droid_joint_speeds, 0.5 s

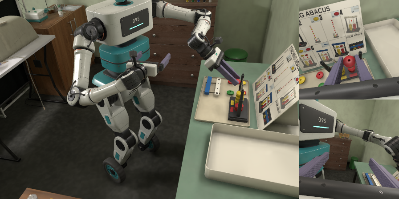R joints 28 39 -14 105 -46 89 -62, 345 -99 1110, -34 94 -7, 94 35 3, 128. L joints 84 16 -88 84 35 -86 -93, 671 93 998, 73 23 -65, 29 -96 0, 36. Torso joints 374. Base. Camera 1070 -919 1645, -56 59 -58, 75 65 -6

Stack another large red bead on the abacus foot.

[0.00, 0.00, 0.00, 0.00, 0.00, 0.00, 0.00, 0.00, 0.02, -0.06, 0.02, -0.26, 0.02, 0.11, -0.10, 0.79, 0.000, 0.000, 0.000, 0.000]
